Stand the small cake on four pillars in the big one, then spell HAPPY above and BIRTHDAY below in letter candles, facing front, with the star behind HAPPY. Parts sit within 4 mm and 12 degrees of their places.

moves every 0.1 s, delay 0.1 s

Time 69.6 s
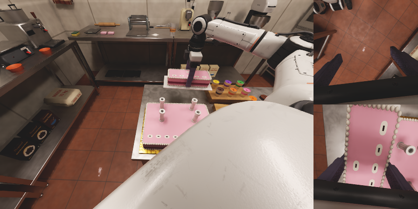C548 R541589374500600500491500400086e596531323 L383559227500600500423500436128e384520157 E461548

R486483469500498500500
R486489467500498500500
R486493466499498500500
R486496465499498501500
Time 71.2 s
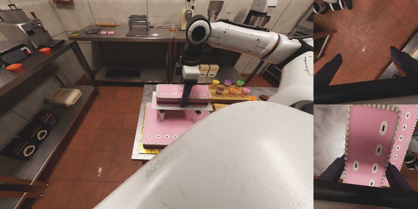C548 R526587336500600499497499400086e599532321 L383559227500600500423500436128e384520157 E461548

R500510499
R500509499
R499508500501500500510
R500504499500500500504
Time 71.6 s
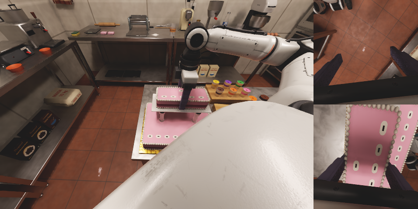C548 R526592336500600500497500400086e599532320 L383559227500600500423500436128e384520157 E461548

R500502499500500500508
R500503500
R500504500500500500513
R500503500
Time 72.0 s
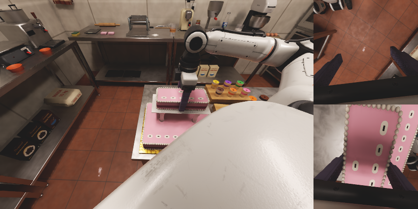C548 R526593336500600500497500400097e599533320 L383559227500600500423500436128e384520157 E461548

R500502500500500500504
R500501500
R500502500500500500504
hold
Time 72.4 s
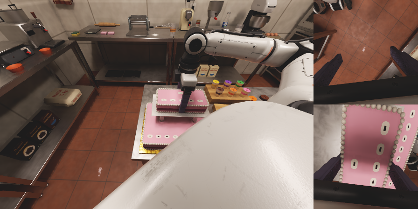C548 R526594336500600500497500400108e599533320 L383559227500600500423500436128e384520157 E461548

R501502500500500500504
R501502500
R500502499
hold
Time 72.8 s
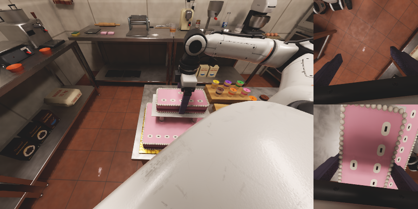C548 R526595336500600500497500400112e599533320 L383559227500600500423500436128e384520157 E461548

hold
hold
R500500500500500500516
hold
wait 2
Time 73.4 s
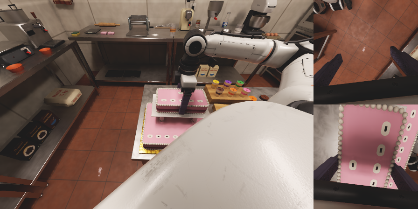C548 R526595335500600500497500400113e599533320 L383559227500600500423500436128e384520157 E461548

hold
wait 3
R500490500 L492501499
R500480500 L483502498
R500474500 L475503497
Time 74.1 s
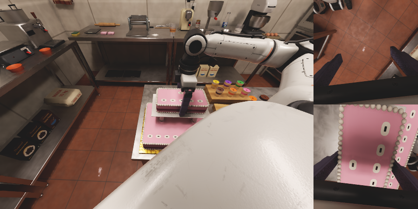C548 R526592335500600500497500400128e599532320 L380559226500600500423500436128e384521157 E461548

R500472500e496492503 L470503496e500503500
R500474501 L474503497e500501500
R499477502500499500500 L481502498500500500500
R497478505499495500500 L490500499
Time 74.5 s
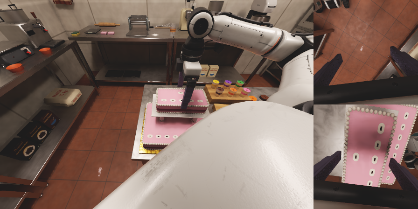C548 R526580336500600500497500400128e598529322 L369560225500600500423500436128e384521157 E461548

R495477511500491500500
R491479519500487500500
R487483525500484500500
R484491530500483500500
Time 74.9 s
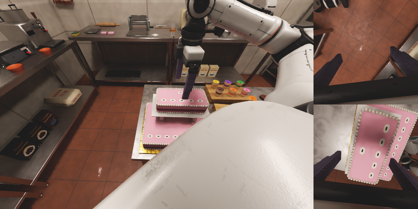C548 R523571342500600500513500401128e591526326 L367560225500600500423500436128e383521157 E461548

R484499534501483499500
R482506537501484500500e477493512
R481511538501486500500
R485511531501491500500
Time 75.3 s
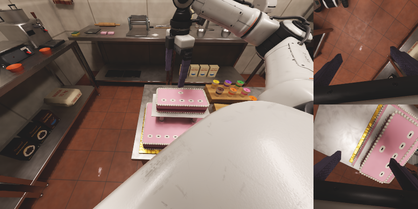C548 R516570355500600499535499406128e583524330 L367560225500600500423500436128e384521157 E461548

R490510521501496500500
R495506511
hold
hold
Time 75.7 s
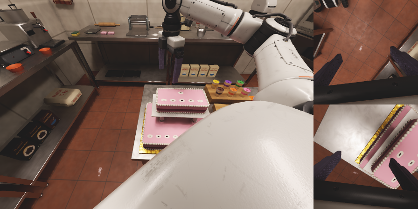C548 R511574365501600500543499410128e577524333 L367560225500600500423500436128e384521157 E461548

hold
hold
B500500495
B500500485
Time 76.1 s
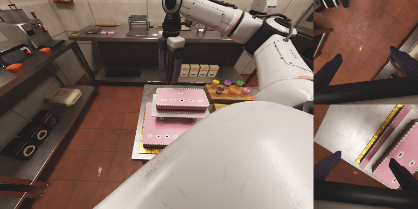C548 R511574365500600500543500410128e577524333 L367560225500600500423500436128e384521157 E461548

B500500474
R501500501 L501500502 B500500464
B500500455
R501500500 L500500501 B500500446
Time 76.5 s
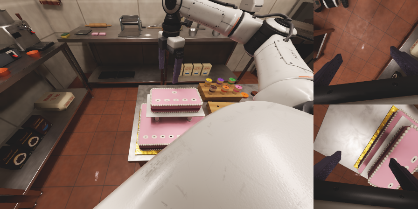C548 R512574365500600500543500410128e580524332 L368560225500600500423500436128e382521160 E461548

B500500439
R501500500 B500500433
R501500500 B500500428
B500500425
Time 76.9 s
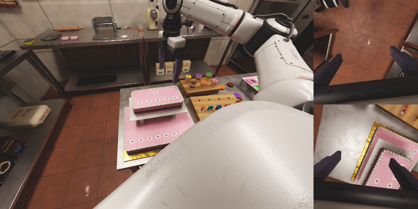C548 R512574365500600500543500410128e577524333 L368560225500600500423500436128e383521158 E461548

L500500501 B500500423
B500500423
B500500424
B500500426
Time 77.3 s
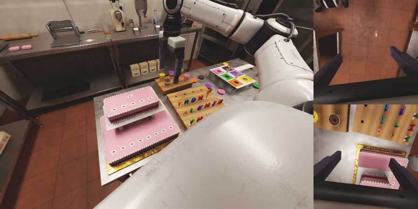C548 R512574365500600500543500410128e581524331 L367560225500600500423500436128e382521162 E461548

B500500430
B500500436
L500500499 B500500442
B500500450
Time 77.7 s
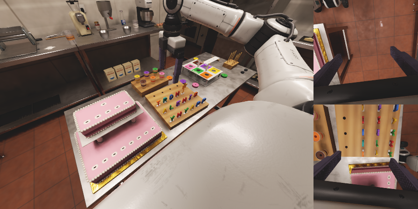C548 R512574365500600500543500410128e580524332 L367560225500600500423500436128e382521161 E461548

B500500459
R499500500 L500500499 B500500469
B500500479
B500500489
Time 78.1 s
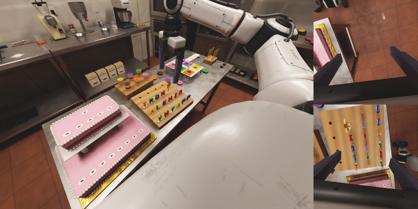C548 R512574365500600500543500410128e578524333 L368560225500600500423500436128e383521158 E461548

R499500500 L500500499
hold
hold
R500500500
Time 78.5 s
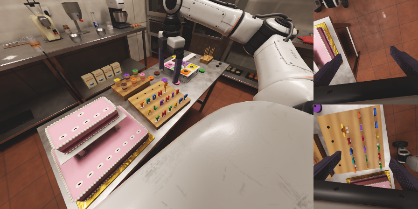C548 R512574365500600500543500410128e577524333 L368560225500600500423500436128e383521157 E461548

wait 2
E503500
E521500
E550500
E576499
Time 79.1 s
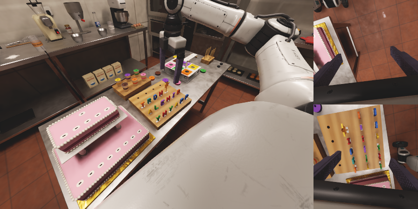C548 R518574364500600500539500408128e582524330 L368560231500600500420500440128e380521163 E464548

E586499
E572499
hold
hold
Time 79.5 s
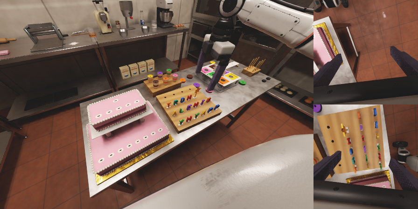C548 R558574352500600500509500400128e609524300 L375561270500600500406500467128e366521201 E481548

hold
hold
hold
hold
hold
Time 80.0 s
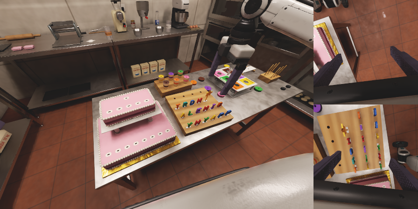C548 R567574347500600500502500400128e613524292 L378561278500600500404500473128e365521210 E485548

R500509505500498500500
R500519510500495500500
R500523512500492500500
R501524512500489501460
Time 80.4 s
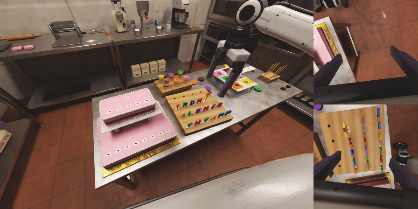C548 R567581351500600500509500400128e612526293 L378561278500600500404500473128e365521210 E485548

R501526513500487501460
R500529515500488500460
R500535518501491500500
R501541522501493500460
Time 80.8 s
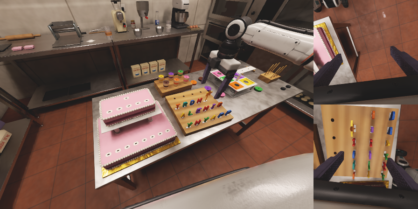C548 R567594357500600499526499404092e610531296 L378561278500600500404500473128e365521210 E485548

R501544523501495500460e487512512
R500542522501497500460e484510514
R500533518501498500460
R501523512501499500476
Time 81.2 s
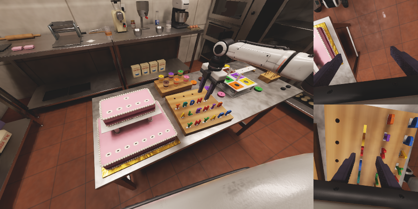C548 R567610366500600499532499405043e604534301 L378561278500600500404500473128e365521210 E485548

R501511506
hold
hold
hold
R500508500
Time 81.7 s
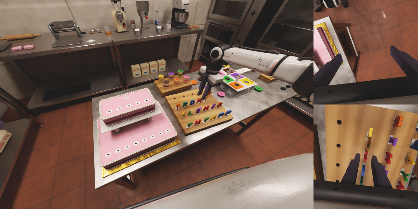C548 R567614368500600500532500405030e602537302 L378560278500600500404500473128e365521210 E485548

R500516500
R500519500
R500516501
R500510500
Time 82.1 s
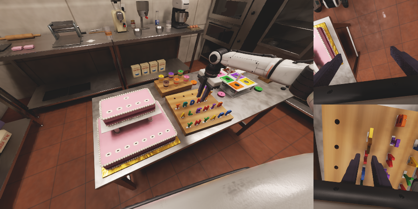C548 R567621368500600500532500405030e601540303 L378560278500600500404500473128e365521210 E485548

hold
hold
R500500500500500500477
hold
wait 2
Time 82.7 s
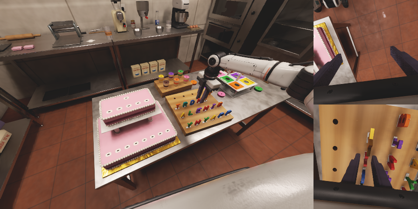C548 R567622368500600500532500405030e601540303 L378560278500600500404500473128e365521210 E485548

hold
hold
hold
hold
R500490500
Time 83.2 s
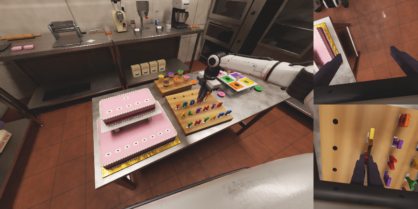C548 R567622368500600500532500405008e601540303 L378560278500600500404500473128e365521210 E485548

R500479500
R499470500
R496465498
R488460494
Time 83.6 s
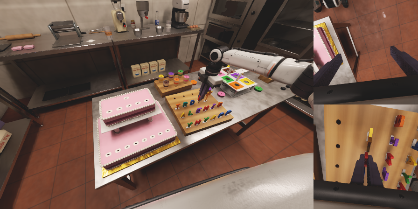C548 R567612368500600500532500405008e602536302 L378560278500600500404500473128e365521210 E485548

R480457490e498481501
R472459487
R467462485499499500500
R463467484
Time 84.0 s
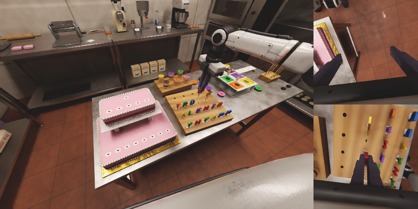C548 R557594363500600501533501405008e601528303 L378560278500600500404500473128e365521211 E485548

R461470482499499500500
R459473481
R458474481500499500500e481485509
R457476480
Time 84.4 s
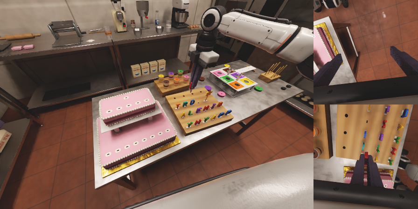C548 R539581356500600500534500406008e594523306 L378560278500600500404500473128e365521211 E485548

R457477480500499500500
R456480480
R455481480499498501500
R454484479e469488508
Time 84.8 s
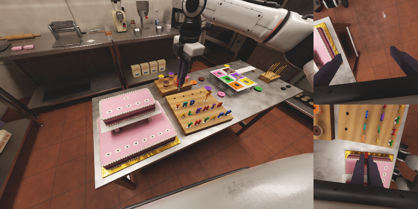C548 R520571346500600500535500406008e582519311 L378560278500600500404500473128e365521210 E485548

R454486479500499500500e467486506
R454488479e465489505
R453490479500499501500e464491504
R452492479500499501500
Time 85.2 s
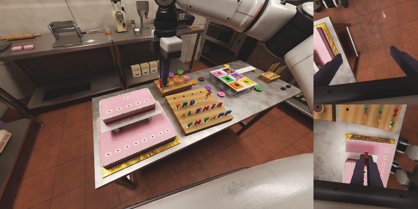C548 R499565337501600500537500407008e566513313 L378560278500600500404500473128e365521210 E485548

R453494478500499500500
R452496478
R452497478500499501500
R452498478e458494492
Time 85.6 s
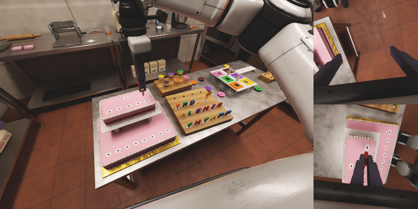C548 R478563327501600500538500408008e547511312 L378561278500600500404500473128e365521210 E485548

R453500479e457494489
R454501480e457497487
R457502481500499501500e459500486
R466502485
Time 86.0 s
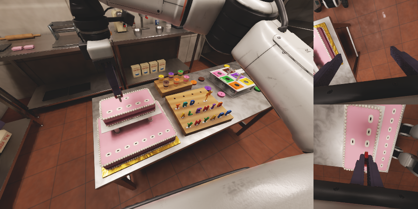C548 R458563318500600500539500408008e528510306 L378561278500600500404500473128e365521210 E485548

R477501489
R489500495
hold
hold
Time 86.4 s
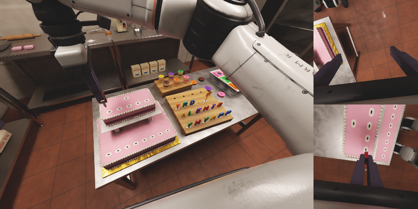C548 R449563314500600500539500408008e522510303 L378561278500600500404500473128e365521210 E485548

R502507501
R503515501
R502518501
R501517500
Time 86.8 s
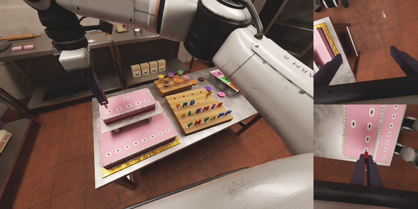C548 R450567314500600500539500408008e524513305 L378561278500600500404500473128e365521210 E485548

R501516500
R500516500
R500515500
R500513500e501502501
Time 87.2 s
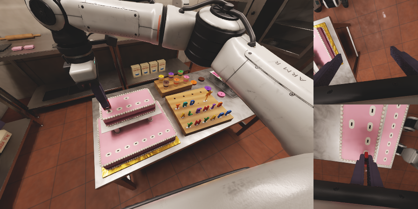C548 R450574314500600500540500408008e524516306 L378561278500600500404500473128e365522210 E485548

R500508500
hold
hold
R500500500
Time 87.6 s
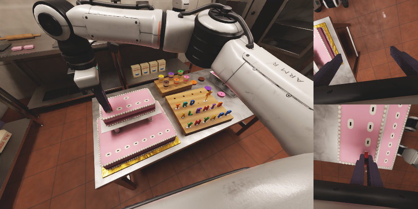C548 R450577314500600500539500408008e525516307 L378560278500600500404500473128e365521210 E485548

R500500500500500500522
hold
hold
hold
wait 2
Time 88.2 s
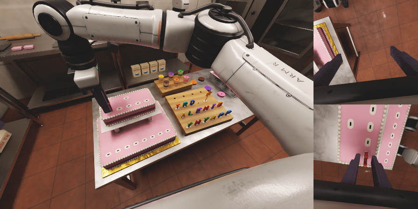C548 R450577314500600500540500408030e525516307 L378560278500600500404500473128e365521210 E485548

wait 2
R501490500
R503479501
R510468505
R519464508500501499500
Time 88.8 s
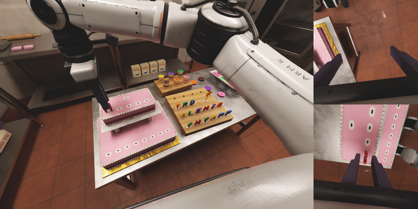C548 R451571315500600500540500408030e525514306 L378560278500600500404500473128e365521210 E485548

R532470512500502500500
R542481514500502500500
R548492516500502500500e545494511
R549502515500502499500
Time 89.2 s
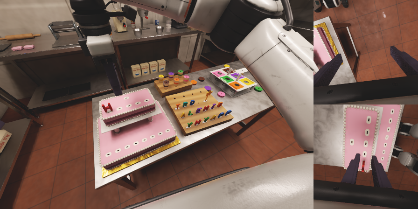C548 R469560321499600500537501407030e542508310 L378560278500600500404500473128e365521210 E485548

R548509513499502499500
R547515512499502499500
R546520512
R545523512500501500500e544512500
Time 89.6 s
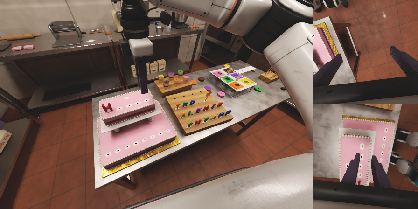C548 R490566327500600500534500406030e563513313 L378560278500600500404500473128e365521210 E485548

R542528511
R539531510500501499500
R537534510
R535536510
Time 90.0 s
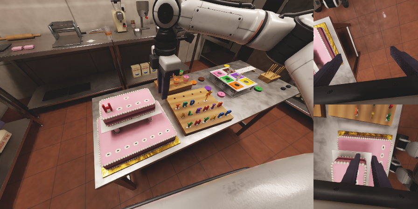C548 R508579332500600500533500406030e580521312 L378560278500600500404500473128e365521210 E485548

R534538509
R533538508500501500500
R532539508e527516489
R531540509e523513489
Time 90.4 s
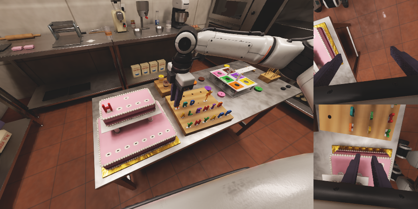C548 R523597335500600500532500405030e593529308 L378560278500600500404500473128e365521210 E485548

R529539508
R527536507
R521528506
R514519504
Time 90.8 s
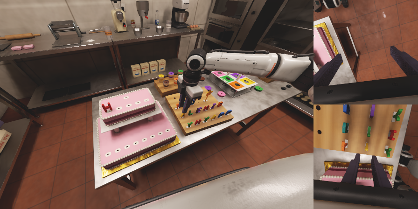C548 R533610338500600500532500405030e599534304 L378560278500600500404500473128e365521210 E485548

R507509502
hold
R500500500
hold
R500501500
R499508500
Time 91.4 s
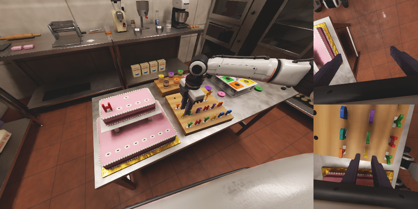C548 R536614339500600500532500405030e601536303 L378560278500600500404500473128e365521211 E485548

R499516500
R500518500
R500516500
R500510500
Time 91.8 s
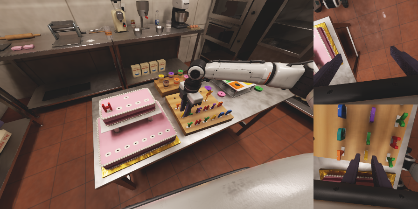C548 R536620339500600500532500405030e600539303 L378560278500600500404500473128e365521211 E485548

hold
hold
R500499500500500500478
hold
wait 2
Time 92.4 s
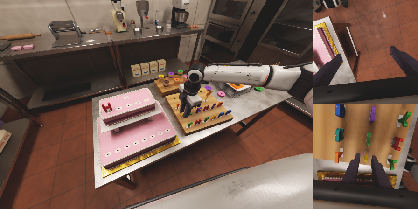C548 R536622339500600500532500405030e600539303 L378560278500600500404500473128e365521211 E485548

hold
hold
hold
hold
R500491500500500500497
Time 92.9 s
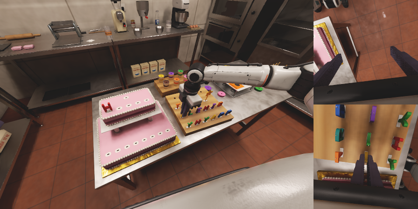C548 R536622339500600500532500405008e600539303 L378560278500600500404500473128e365521211 E485548

R499481500
R498473500
R497468499e501485500
R492461498e496483502
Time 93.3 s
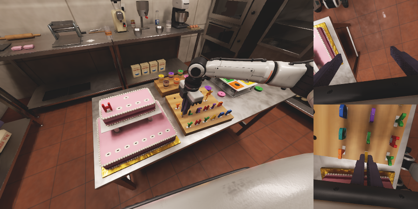C548 R536614339500600500532500405007e601537303 L378560278500600500404500473128e365521211 E485548

R486457497e492483505
R480456496499499500500e486483508
R476457495e483483509
R472459494500499500500e479483510
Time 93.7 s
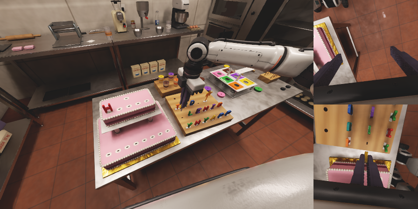C548 R528595338500600500533500406007e595528306 L378561278500600500404500473128e365522210 E485548

R470461493e476482510
R468462492500499500500e472481510
R467464492e469480509
R464467491500498500500
